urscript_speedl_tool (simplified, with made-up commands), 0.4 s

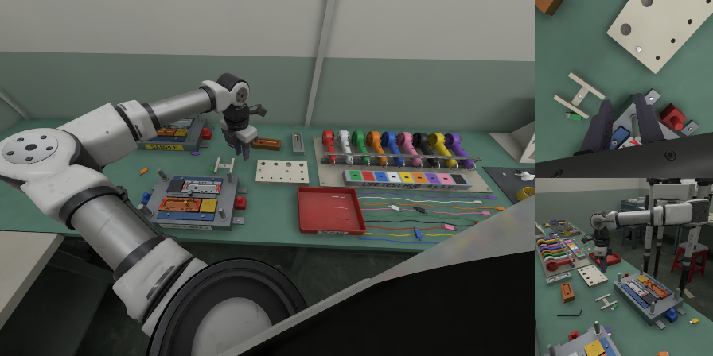R -85 469 470, 0 100 1, 76 1 -65, 26. Base. Head -22 52. Camera 592, 0 79 62, 100 0 0

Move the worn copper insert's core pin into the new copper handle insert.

speedl(in_tool([-0.265, -0.042, 0.000, 0.01, 0.00, -0.72]), a=5)
rq_move(194)
set_base([0.000, 0.000, 0.000])
set_head([0.00, 0.00])
